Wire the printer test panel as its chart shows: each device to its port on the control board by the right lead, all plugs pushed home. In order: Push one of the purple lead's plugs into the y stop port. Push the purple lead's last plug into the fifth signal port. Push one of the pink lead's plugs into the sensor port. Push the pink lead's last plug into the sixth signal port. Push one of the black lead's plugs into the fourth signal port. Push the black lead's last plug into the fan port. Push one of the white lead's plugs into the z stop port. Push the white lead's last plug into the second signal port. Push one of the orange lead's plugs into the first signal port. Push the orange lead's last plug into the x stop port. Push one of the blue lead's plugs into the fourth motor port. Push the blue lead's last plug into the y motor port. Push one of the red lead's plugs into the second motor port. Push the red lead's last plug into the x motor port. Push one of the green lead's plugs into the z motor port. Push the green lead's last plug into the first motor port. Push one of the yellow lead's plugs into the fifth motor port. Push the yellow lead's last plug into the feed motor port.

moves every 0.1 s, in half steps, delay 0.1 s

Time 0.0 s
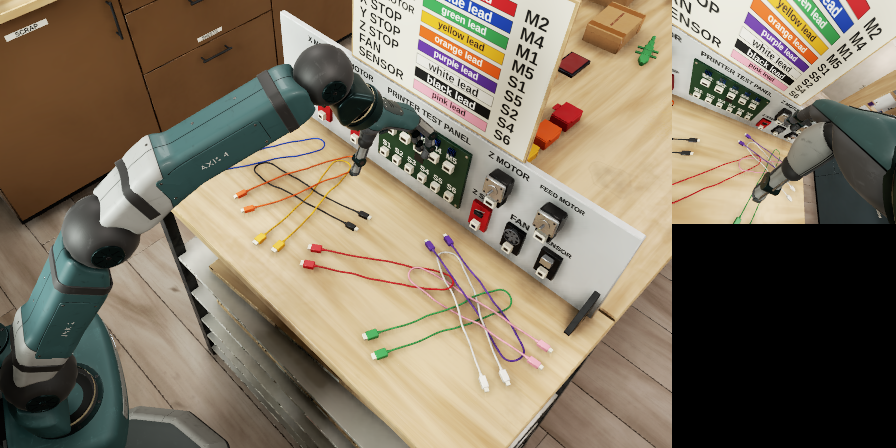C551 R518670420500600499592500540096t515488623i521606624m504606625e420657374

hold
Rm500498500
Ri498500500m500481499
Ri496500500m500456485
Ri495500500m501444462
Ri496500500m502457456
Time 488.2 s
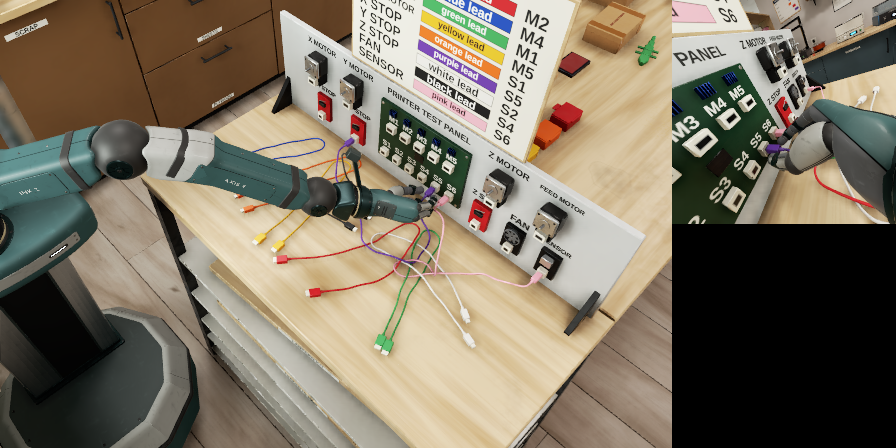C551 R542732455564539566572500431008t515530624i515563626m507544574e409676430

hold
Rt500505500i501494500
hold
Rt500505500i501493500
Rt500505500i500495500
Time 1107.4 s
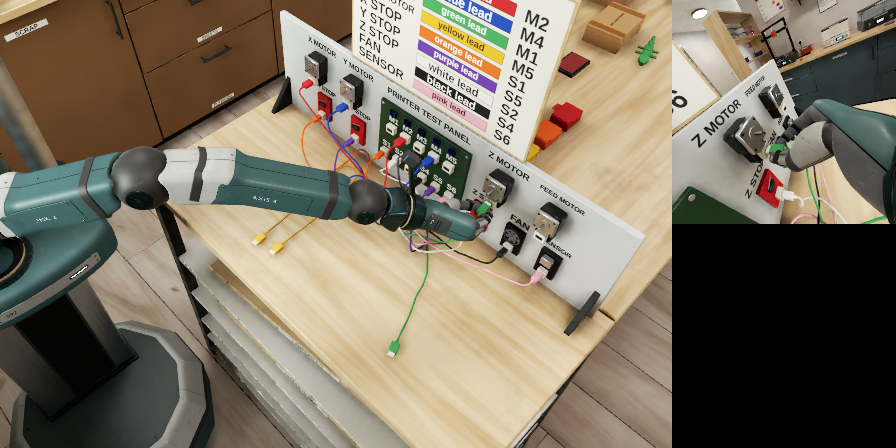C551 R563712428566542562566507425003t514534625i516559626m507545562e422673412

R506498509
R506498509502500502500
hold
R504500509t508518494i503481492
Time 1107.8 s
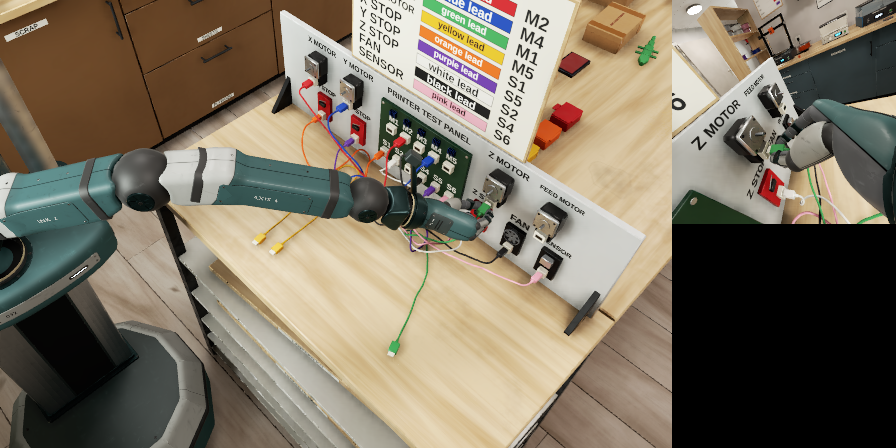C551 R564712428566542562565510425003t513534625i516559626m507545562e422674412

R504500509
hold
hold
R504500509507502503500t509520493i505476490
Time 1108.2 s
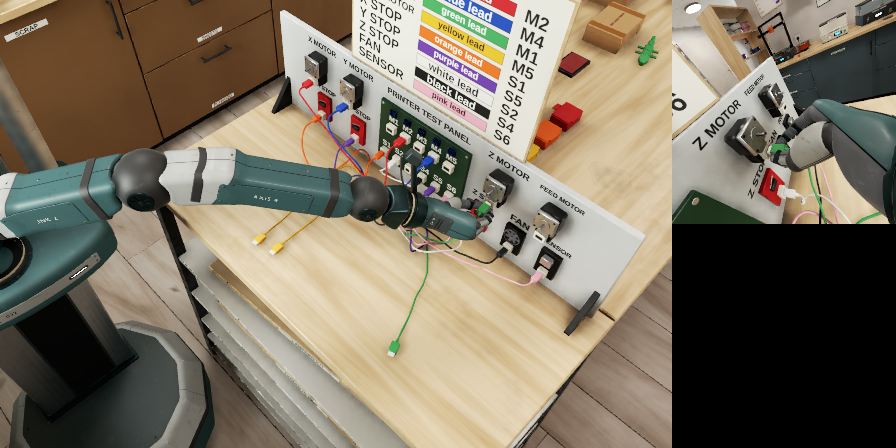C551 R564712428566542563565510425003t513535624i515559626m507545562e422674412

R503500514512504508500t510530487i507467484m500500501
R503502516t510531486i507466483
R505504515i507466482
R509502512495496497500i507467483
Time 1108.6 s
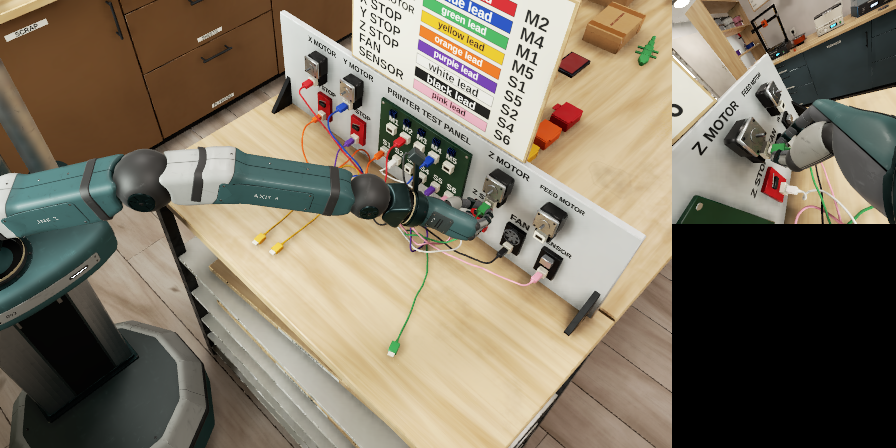C551 R563712428566541563563516424002t513535624i515560626m507545563e422675412

R509498512490494494500
R509496514492494492500
R508496517494496493500t506532485m500500499
R504500520500498500500
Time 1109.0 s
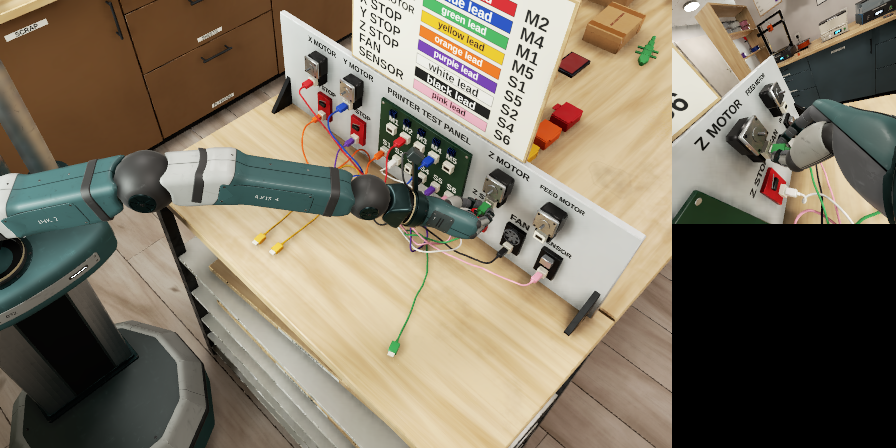C551 R564712429565542563565510425002t513535624i516559626m507545563e423675413

R502502518507502505500
R503506516512504508500
R503506514512504510500
R505506513508502508500
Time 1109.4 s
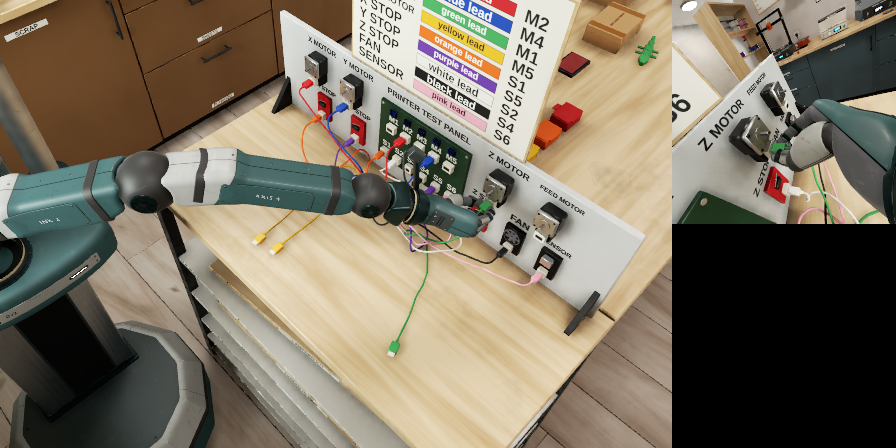C551 R564712430565541563565513425001t513536624i515560626m507545562e423676413

R505504511503500503500
R503504512498498498500
R503504514495496495500
R503504514495496495500
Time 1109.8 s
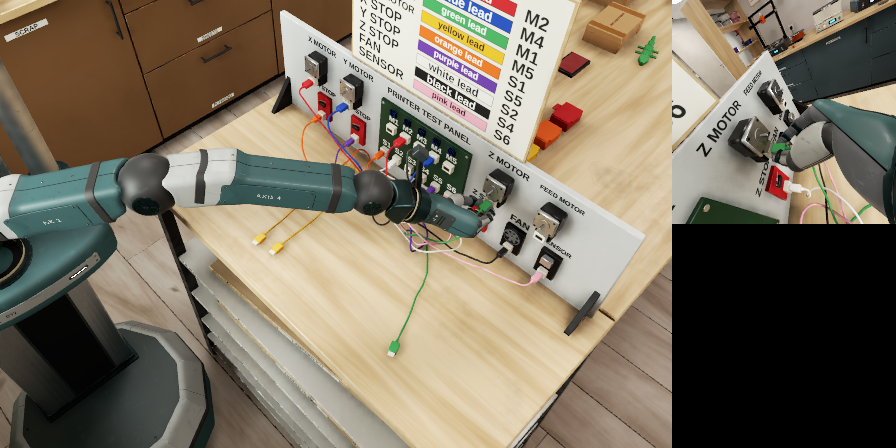C551 R564712430565541564563518424001t512536624i515560626m507545562e423677413

hold
hold
R502504508498498498500t505523491i505474489
R499504504493498495500t502508497i502491497
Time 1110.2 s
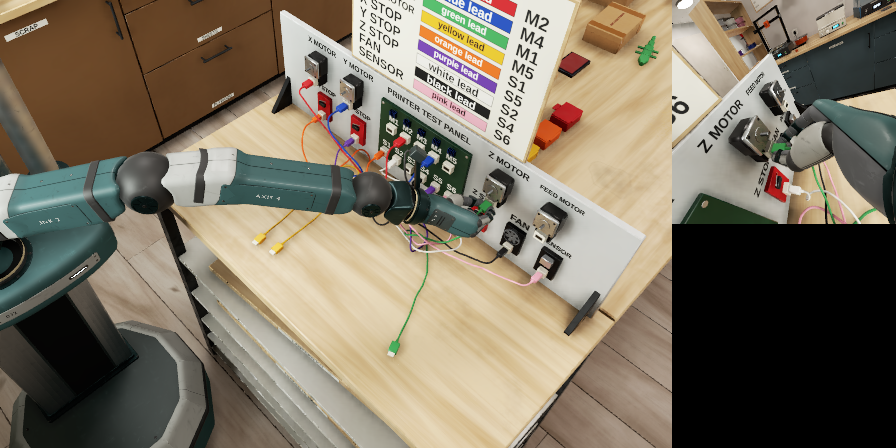C551 R564712430565541564564515425001t512536624i515560626m507545562e423677413

R498504500492496493500t500499500i500501500
R498504498493498495500t499497500i499503500
Rt499495500i499504500
Rt501493500i500504499m500499505
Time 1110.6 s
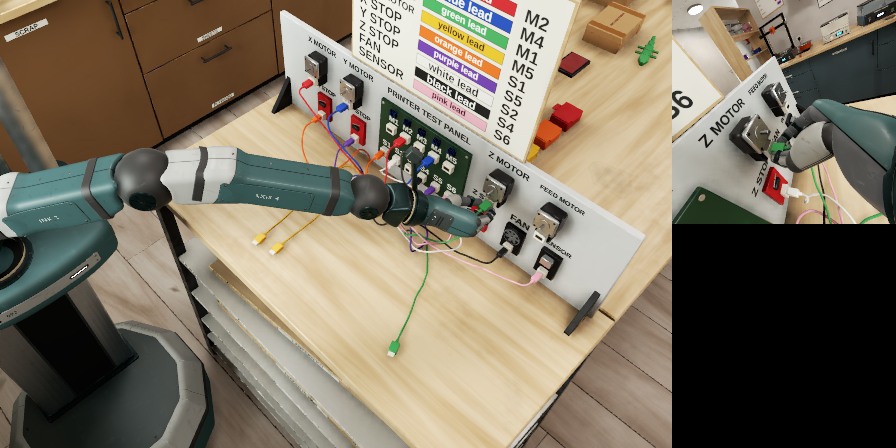C551 R564712430566542563566509425005t513534624i515563626m507545562e422675413

R499502496t502495500i500503499m500499504
R499500496i500501499m500499508
Ri500499500m500500504
Rt501500500
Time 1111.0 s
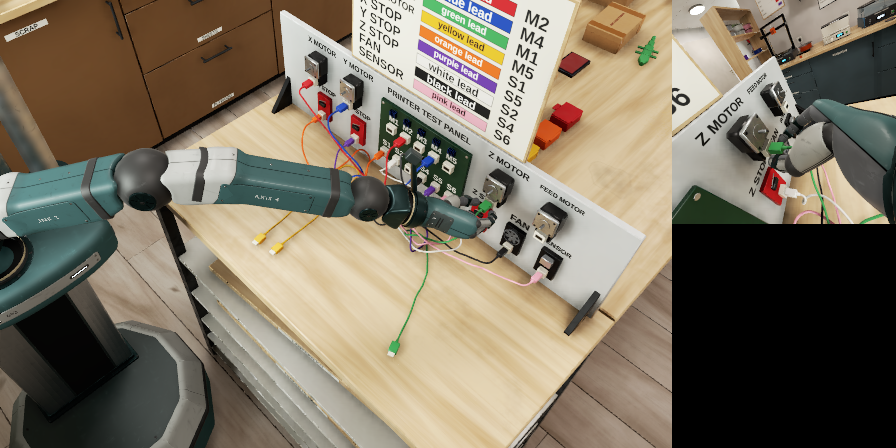C551 R564712429566542563566509425012t514528624i515566625m507544567e422675412

R498500502m499500502
hold
Rm500500502
R500498498m500500502
R492490492m500500502
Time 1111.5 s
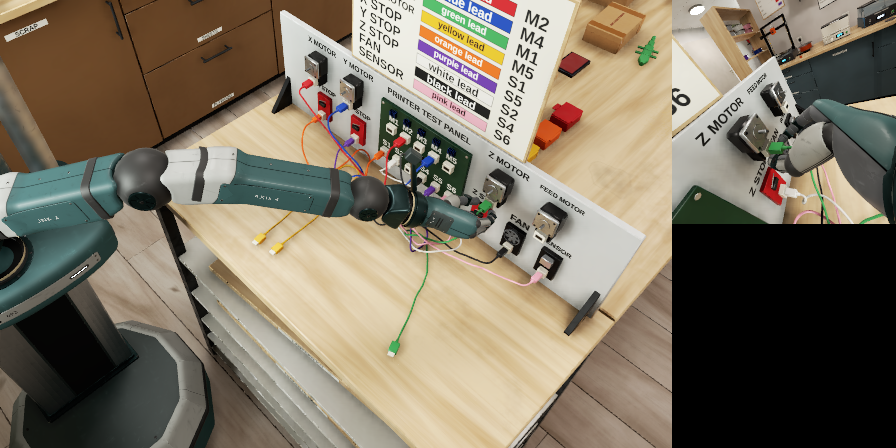C551 R564712429566542563566509425011t515528624i515565625m506543571e422674412

R482480485500502500500t500497500i500503500m500500502
R473470479m500500502
R464468477500502500500
R449462472494502501500
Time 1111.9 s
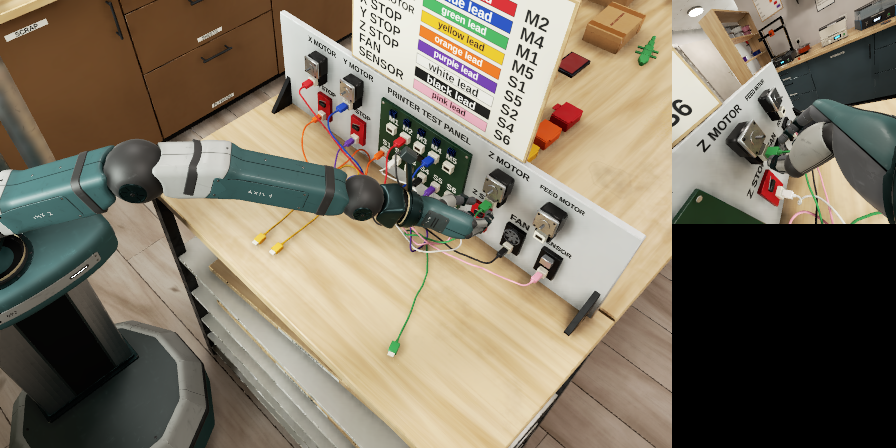C551 R561709426566542562565509424014t515526624i515567625m506543573e420667411

R432460470487498505500
R418468473472490510500
R411486478454482516500
R409512485445476520500
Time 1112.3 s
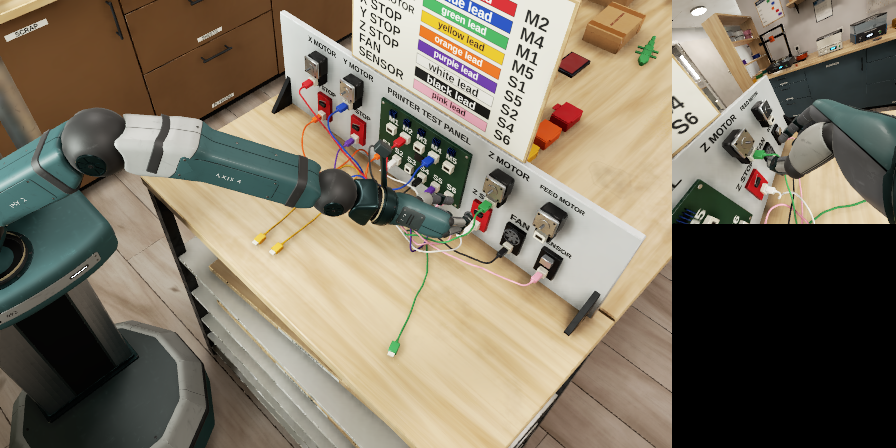C551 R550702421566547559565505424016t515525624i515568625m506543574e410649409

R409532487443472523500
R412544489445468522500
R414548490445466522500
R416544490447464522500
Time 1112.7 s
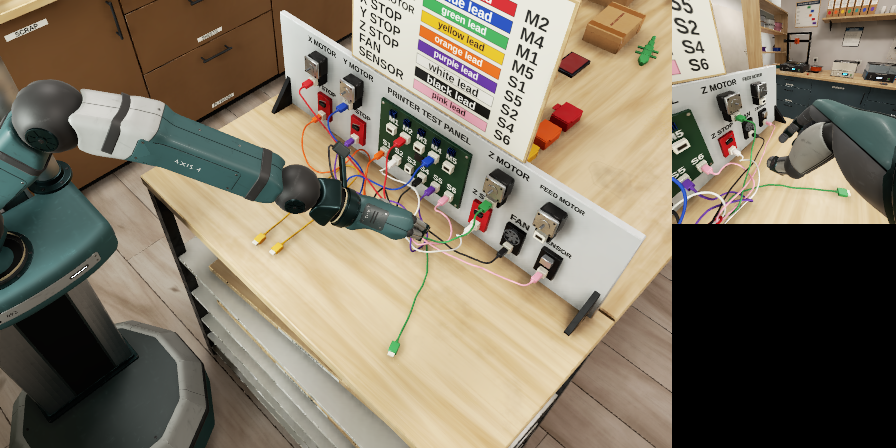C551 R528708416546577543580485442016t515525624i515568625m506543574e399636408

R416538490448462524500
R414536490450460523500
R414534490452458523500
R416534490454456524500
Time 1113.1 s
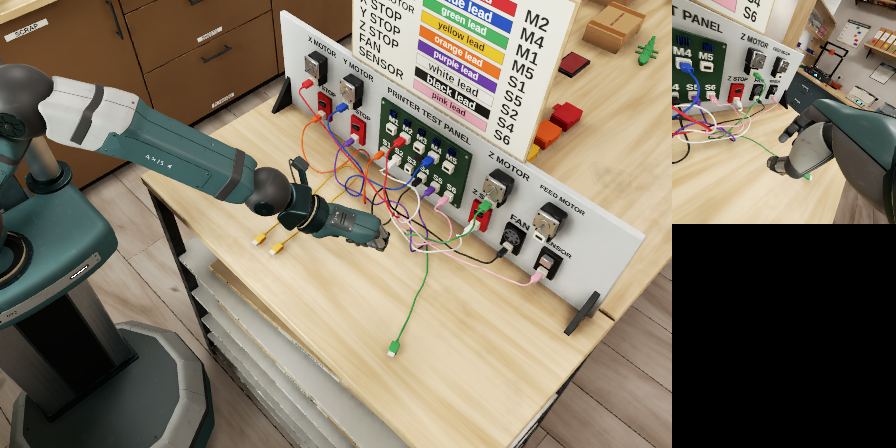C551 R509717412525595520594481472016t515525624i515568625m506543574e392630407

R420536491456456524500
R430534491462458521500
R443528492469464517500
R458520495478474513500
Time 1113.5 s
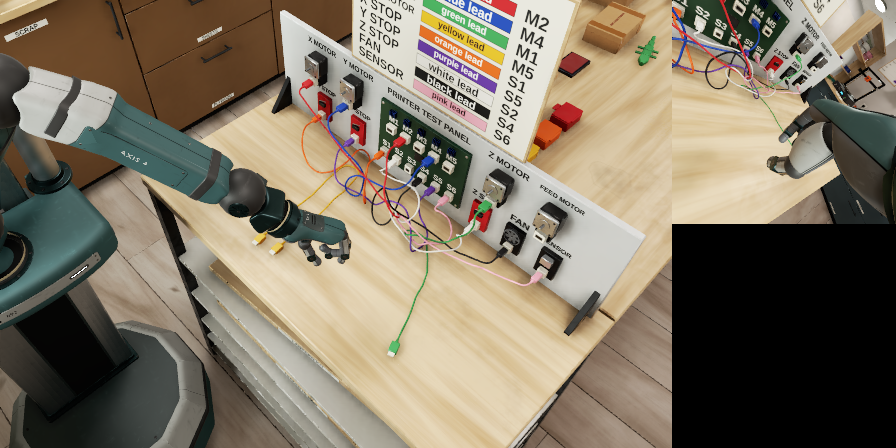C551 R494724409510599497599490502016t515525624i515568625m506543574e386626407

R473514498488482509500
R487508499493492506500
hold
R500500500500500500500
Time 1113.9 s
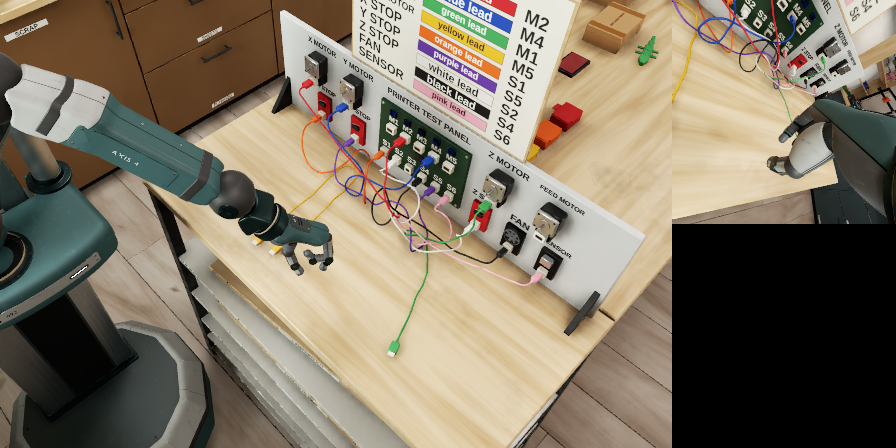C551 R485728407504599483598500521016t515525624i515568625m506543574e384625407

hold
hold
hold
B505500500
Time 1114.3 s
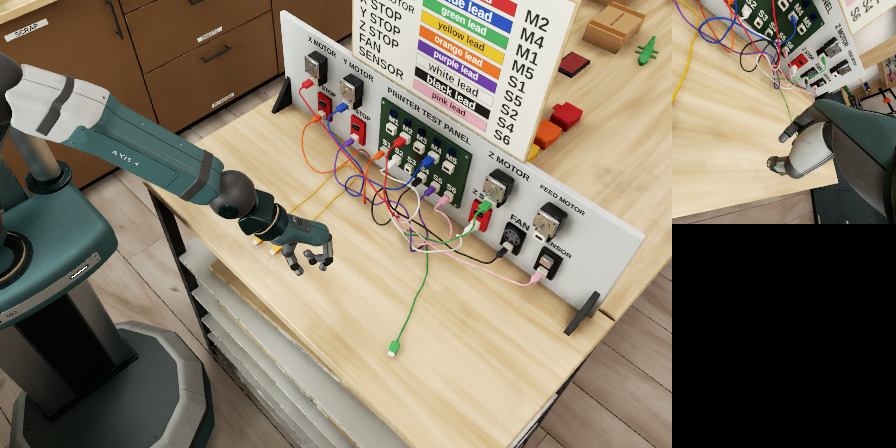C551 R485728407504599483598500521016t515525624i515568625m506543574e384625407

B514500500
B524500500
B533500500
B542500500
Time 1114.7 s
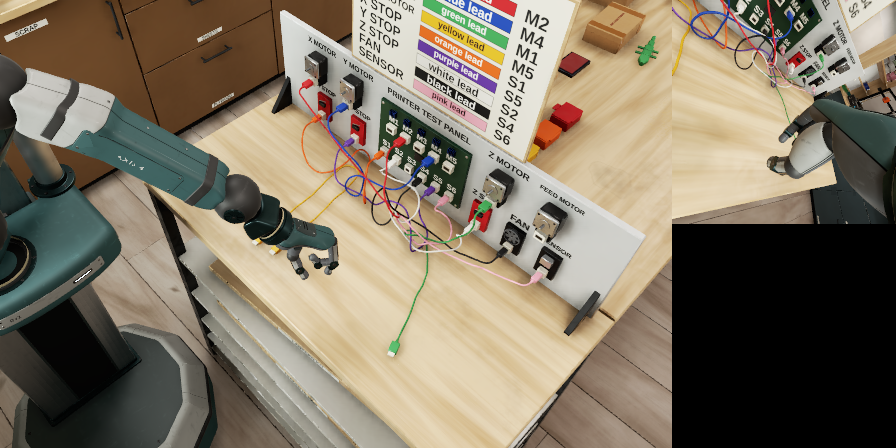C551 R489728404504599483598499521016t515525624i515568625m506543574e388625404

B551500500
B558500500
B563500500
B567500500
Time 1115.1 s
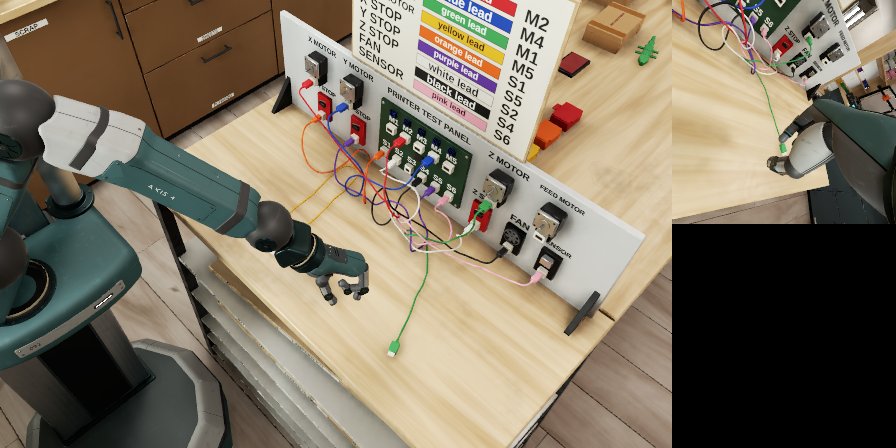C551 R503728389504599483598500521016t515525624i515568625m506543574e402625389

B570500500
B571500501
B571500501
B569500501
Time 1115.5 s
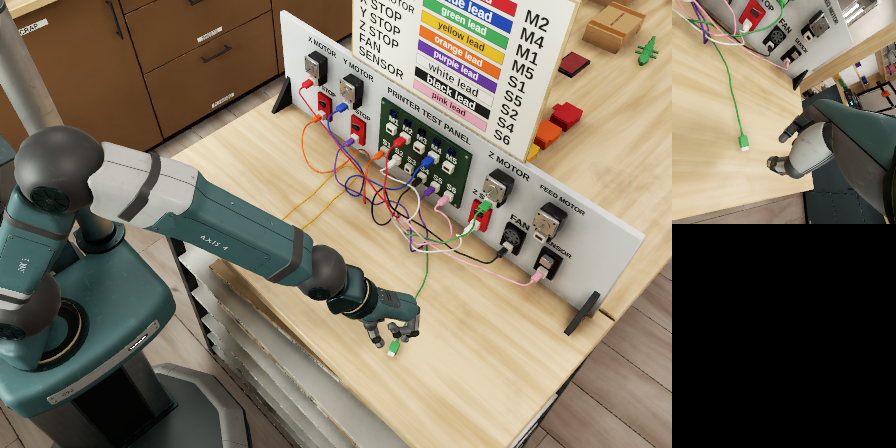C551 R523728368504599483598500521016t515525624i515568625m506543574e422625368

B566500500
B562500500
B556500500
B549500501
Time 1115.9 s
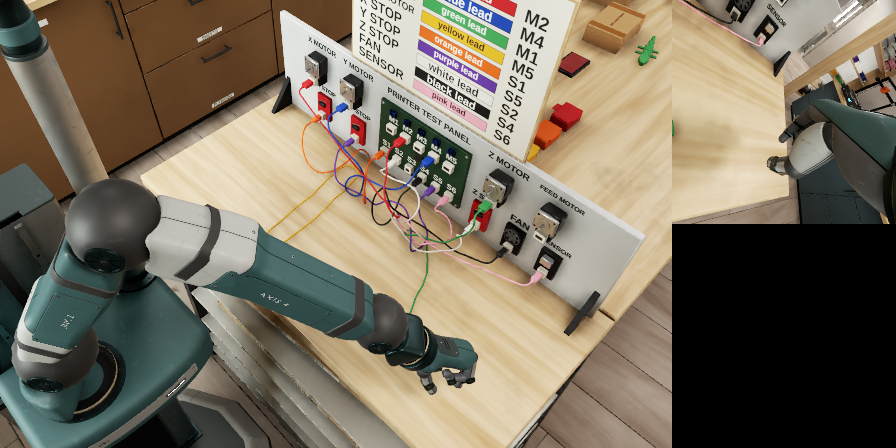C551 R541728351504599483598500521016t515525624i515568625m506543574e441625348

R498498500 B541500501
B532500500
B522500500
B512500500
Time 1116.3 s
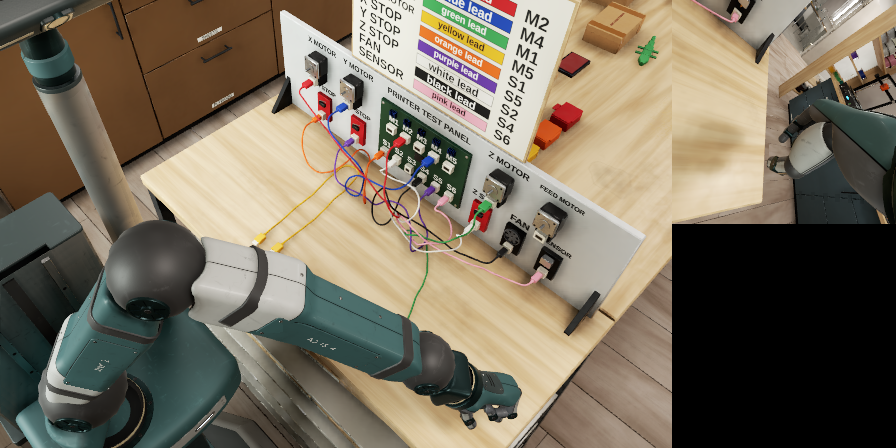C551 R556728336504599483598500521016t515525624i515568625m506543574e454625336

hold
hold
hold
hold
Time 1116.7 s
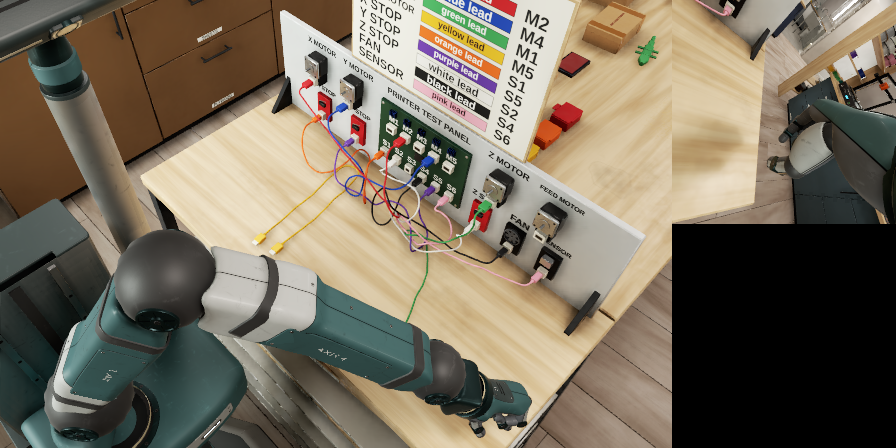C551 R557728334504599483598500521016t515525624i515568625m506543574e456625333

hold
hold
R488502513500496502500t500505500i500495500
R477504527498494502500
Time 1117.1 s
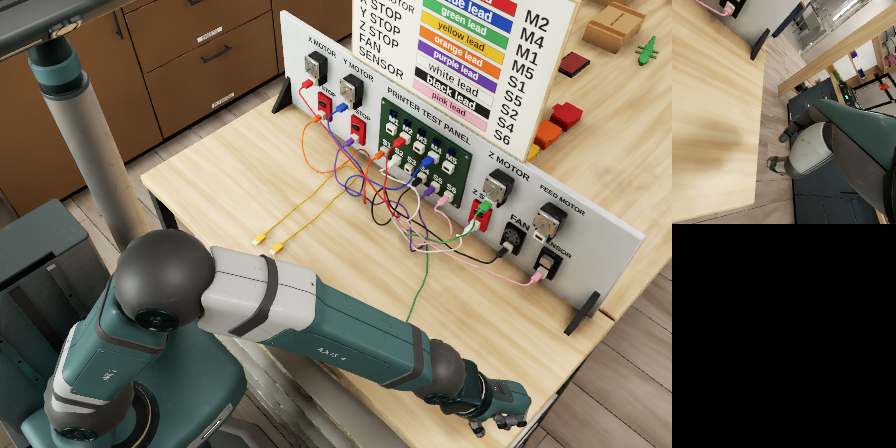C551 R557728334504599483598500521016t515525624i515568625m506543574e456625333

R461504547499488504500i500495500
R449506566498482509500t500504500i500494500
R436510583496478511500
R430514593496474511500t500503500i500497500
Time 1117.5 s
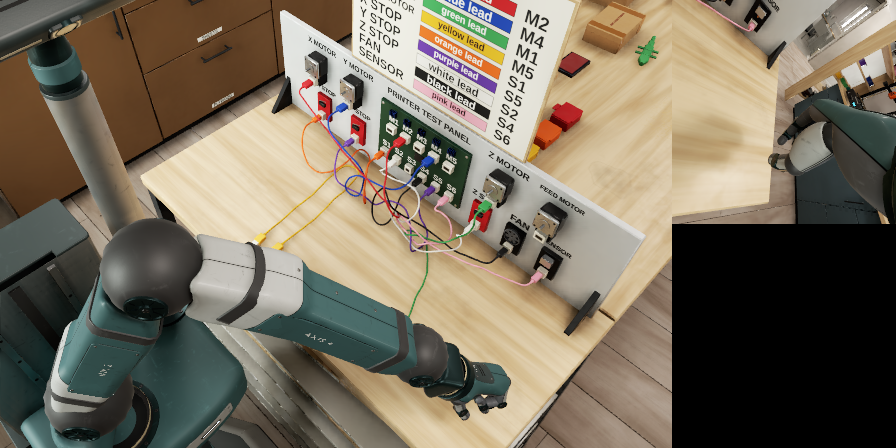C551 R550729343502598482596503529008t515530624i515563626m506543574e452623336

R429516599496472511500t500501500i500497499
R432518601496472511500t501506499i501493498m500500498
R441520595496472511500t500501499i500497499m500501500
R450518582496476509500t501506498i501494498m500500498
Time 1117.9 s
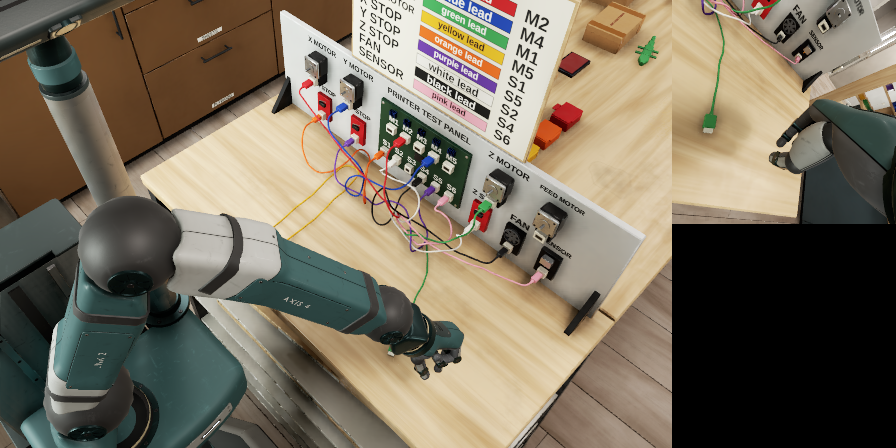C551 R535732362499598479588511547002t515533624i516557625m506543574e446620341

R461516564497482507500t499499501i499504501m500500501
R475510544499488504500
R487504525
R494502511500498502500
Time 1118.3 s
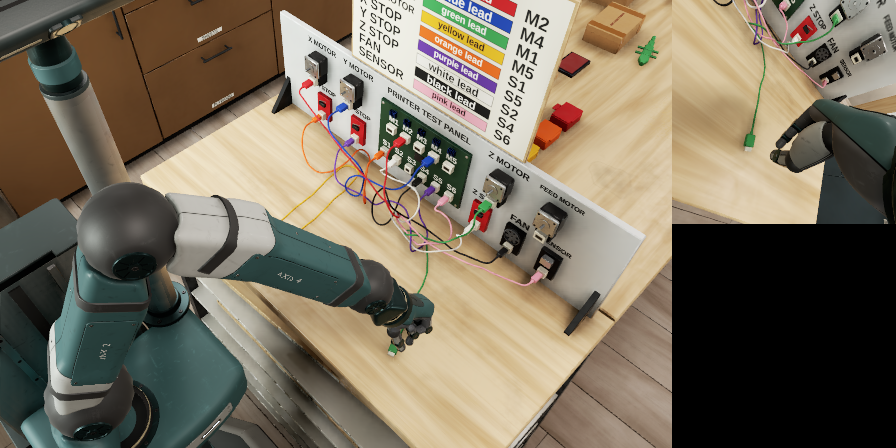C551 R527735374497597476580517558000t515535624i516557625m506543574e445620345

hold
Ri500501500
hold
hold
R500516500
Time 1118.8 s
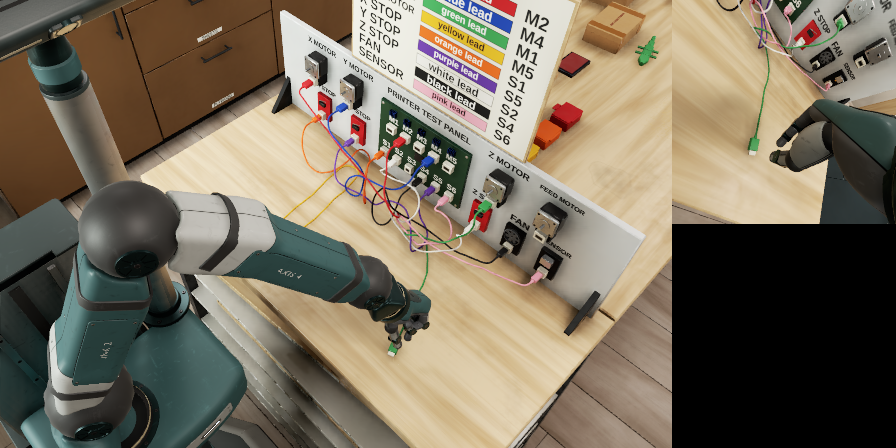C551 R526736375497597476579517559002t515534625i516559625m506543574e446620346

R500534500
R500542500
R498538500
R494532501
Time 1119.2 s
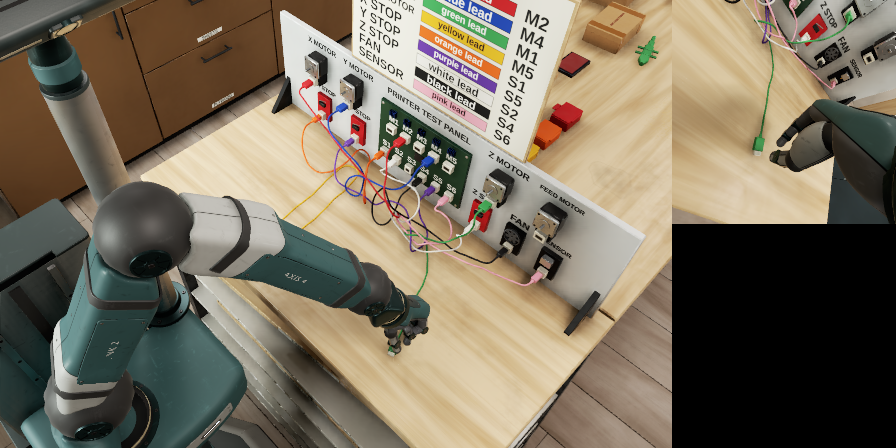C551 R526741376497597476579517559002t515534625i516559625m506543574e449622347

R490526502
R481516506500496500500
R473504510
R464498514500494500500
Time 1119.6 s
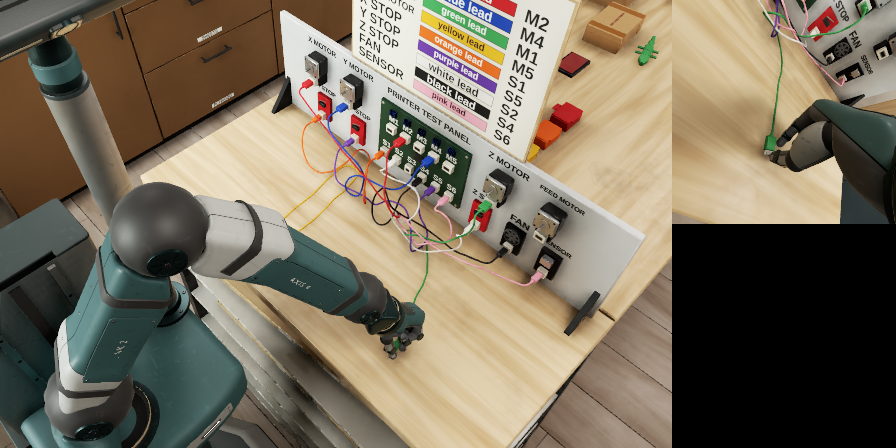C551 R524747376497597476578518560002t515534625i516559625m506543574e451624348

R459500519500492500500
R456500524500490500500
R453500529500490500500
R451500531500488500500
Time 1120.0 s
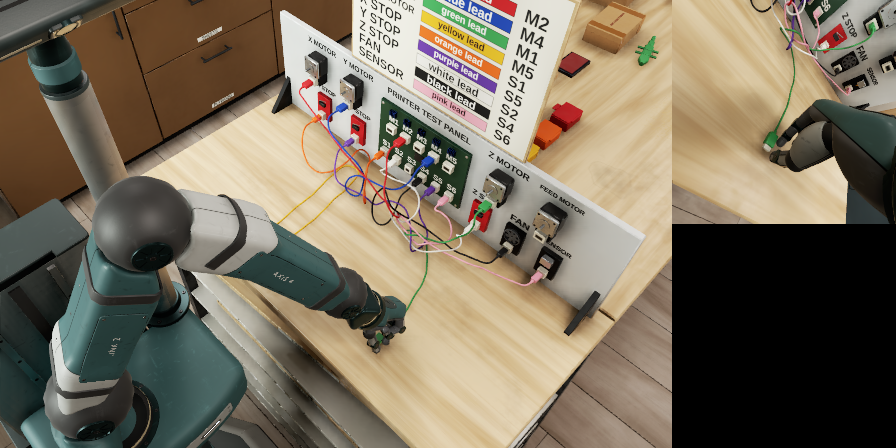C551 R516747380498597476575517564002t515534625i516559625m506543574e447622349

R452500533500486500500
R455500536500486500500
R458498540500486500500
R458500544500486502500
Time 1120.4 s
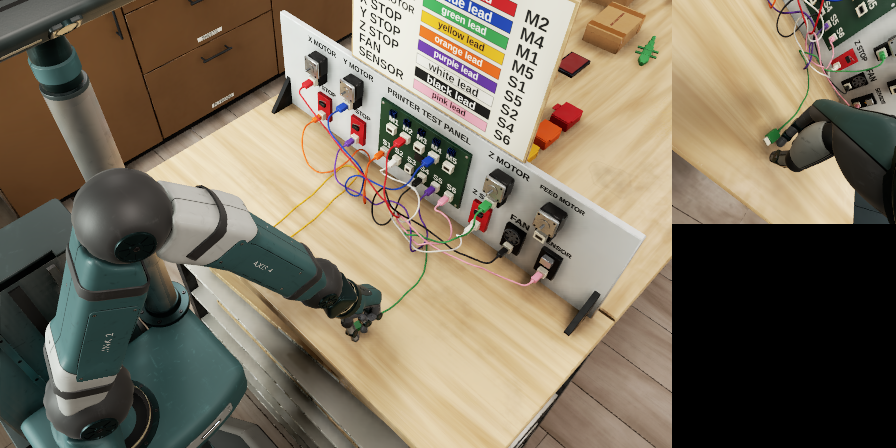C551 R507747386501597476569517571002t515534625i516559625m506543574e442620350

R461500547500486502500
R462500549500486500500
R464500549500484500500
R468500550500484500500
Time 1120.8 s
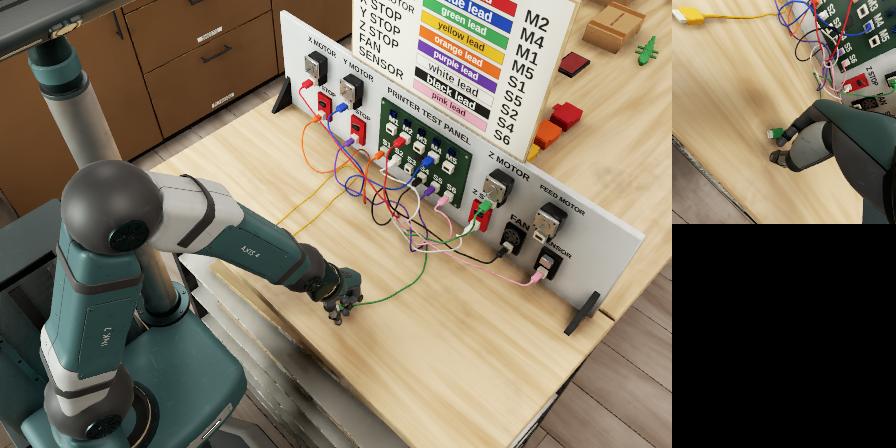C551 R499747395503597476561517578002t515534625i516559625m506543574e439619353

R471500553500486500500
R475500555500486500500
R477500556500486500500
R480500558500488500500
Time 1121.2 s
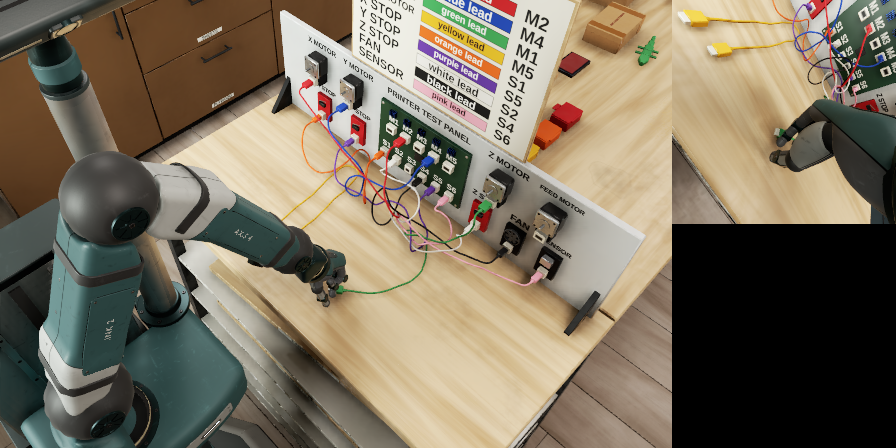C551 R493747405506597476551517584002t515534625i516559625m506543574e438620356

R482500557502488500500
R486500550500490500500
R490500541500492500500
R493500526
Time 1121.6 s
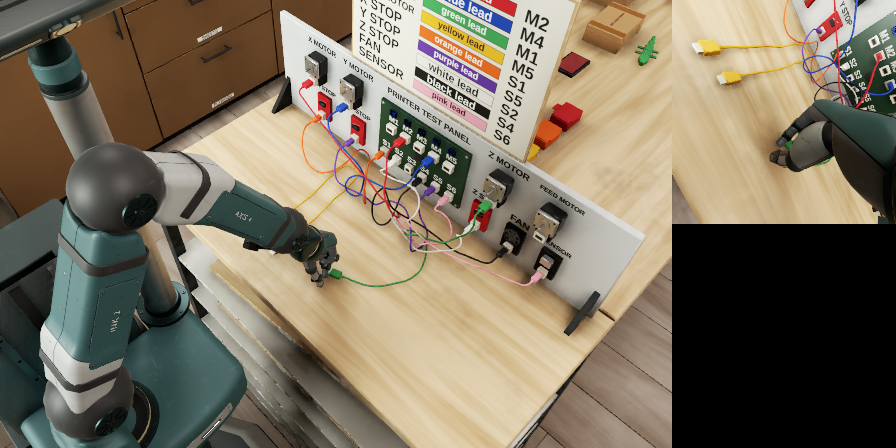C551 R490747416508597477544517588002t515534625i516559625m506543574e438621361

hold
hold
R498500500500500500500
R498496500
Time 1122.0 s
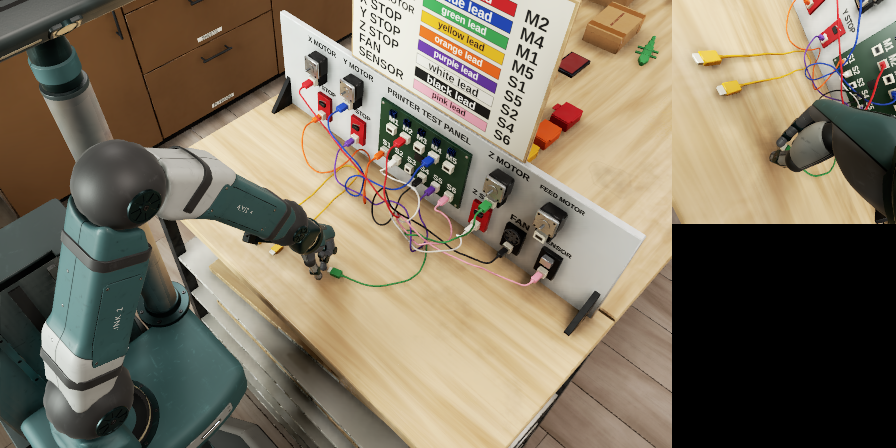C551 R489747419508597477542517589002t515534625i516559625m506543574e438622362

R500484500
R500472500502496498500t500494500i499506500
R503470503505486485500t500491500i499509500
R504474509507474474500
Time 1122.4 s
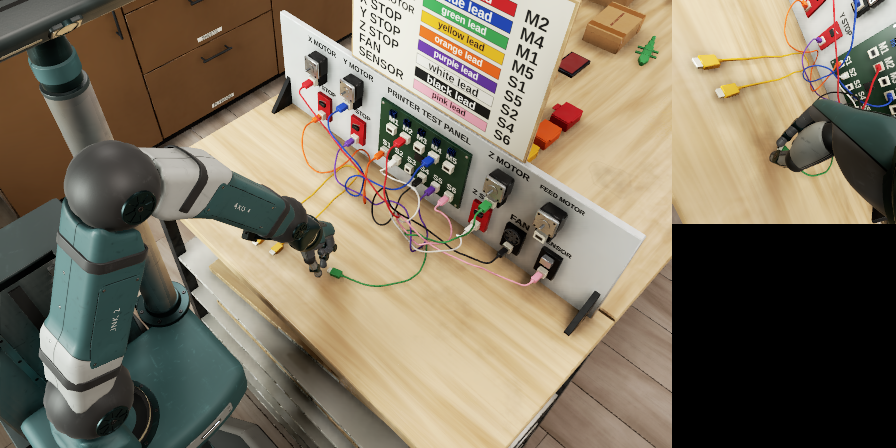C551 R489744419509597478541517589003t515534625i516560625m506543574e437621361

R505476513508466463500
R505480513508464459500
R504484509505472466500t501499500
R503490505503482477500
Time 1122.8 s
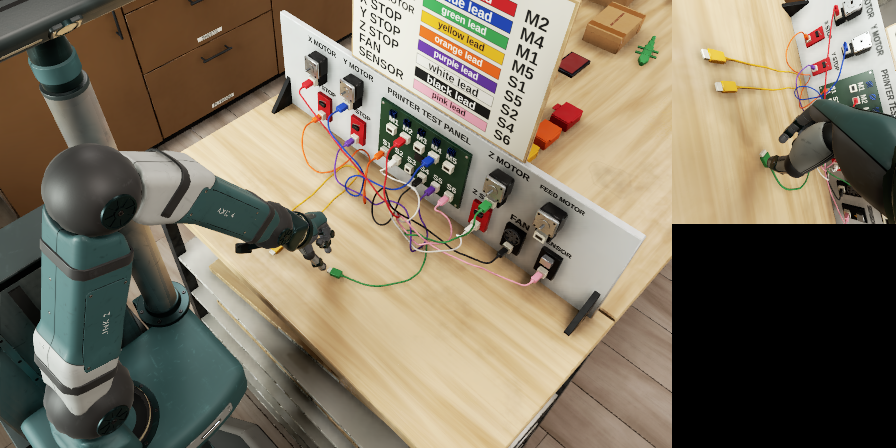C551 R491738422536593488523504597015t514526625i515568625m506543574e433619357

hold
R500498502501498496500
hold
hold
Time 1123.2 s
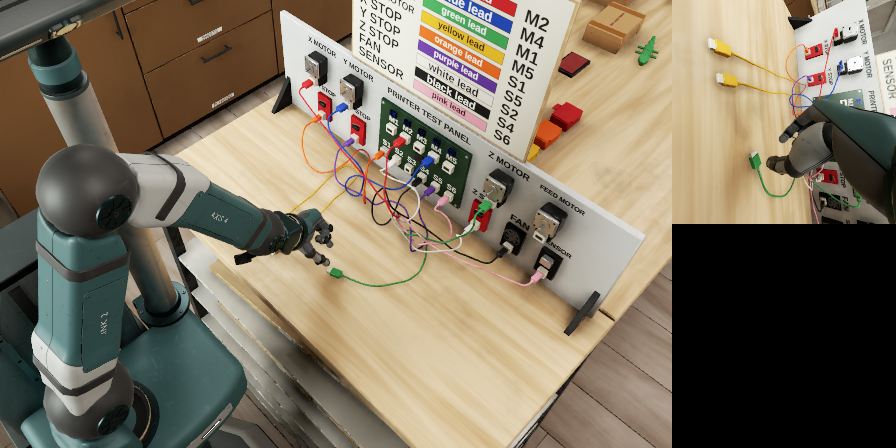C551 R492737423546588493515500599016t515525625i515568625m506543574e432618357

hold
R507500492502510508500
R515498486505522515500
R528498478509536525500
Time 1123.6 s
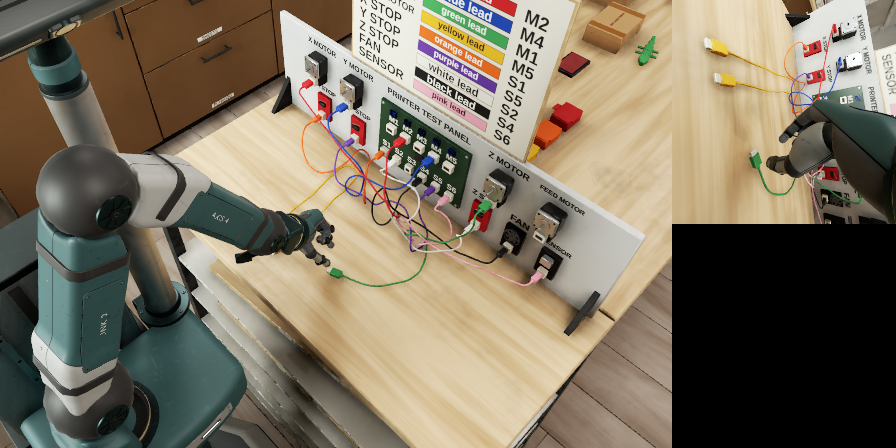C551 R492737423545589492517500598016t515525625i515568625m506543574e432618357

R535498472511544530500
R529496475508540527500
R522498481506528519500
R512498489504516509500
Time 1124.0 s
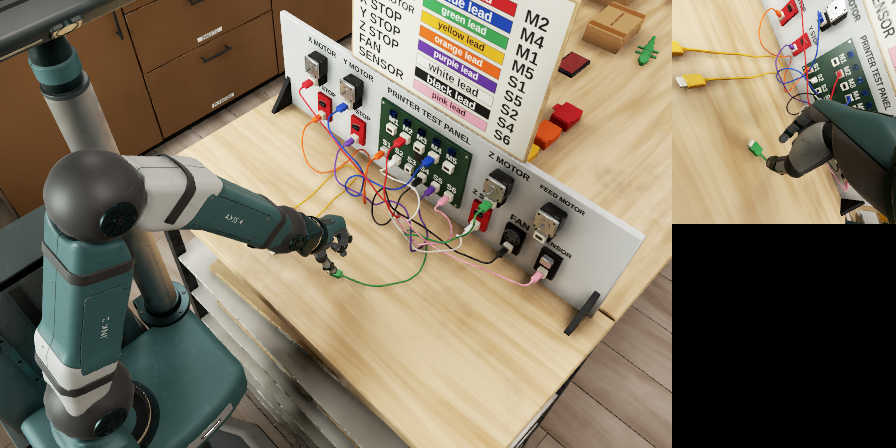C551 R498737418522597489546500589016t515525625i515568625m506543574e434619356

R505500495
hold
hold
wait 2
R496512501498496498500
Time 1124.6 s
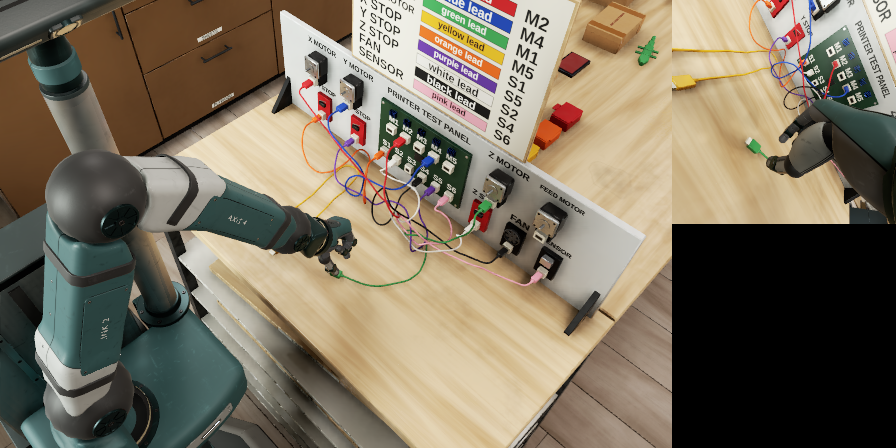C551 R499737417519598489550500587016t515525625i515568625m506543574e435619355

R491526504498494498500
R489534505500494498500
R491534506500494498500
R493530504500496498500
